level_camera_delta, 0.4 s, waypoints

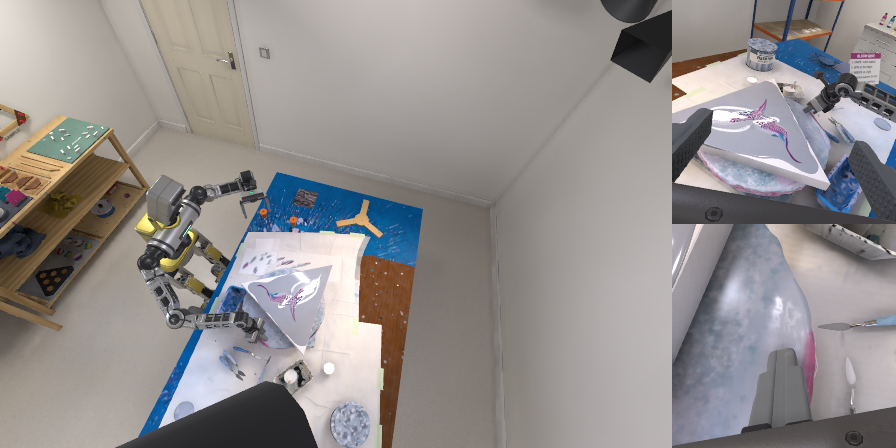R -240 1617 358, 45 87 -21, -23 -12 -97, 0. L -305 1270 892, 35 29 -89, -93 -1 -37, 110. Base. Camera 2489, 6 83 55, 100 -7 0

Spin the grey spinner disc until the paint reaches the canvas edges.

R559505486495498480501 L501500500500500500500 B500500500
